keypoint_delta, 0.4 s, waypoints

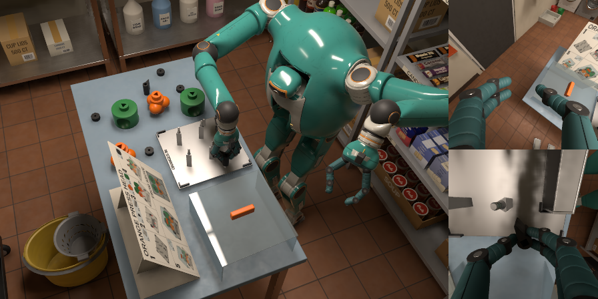R 46 1292 961, 0 100 2, 89 -1 46, 14, tips 0 -16 145, 12 13 146, -12 16 146. L 337 997 624, -39 74 -55, -82 -1 57, 39, tips 0 29 146, 12 -27 147, -12 -27 147. Base. Camera 1376, 3 79 61, 100 -3 0

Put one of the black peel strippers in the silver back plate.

R500510500512500506488501494t500511496i500494498m500488496 L500500500496500503504500497t500500500i500500500m500500500 B500500500
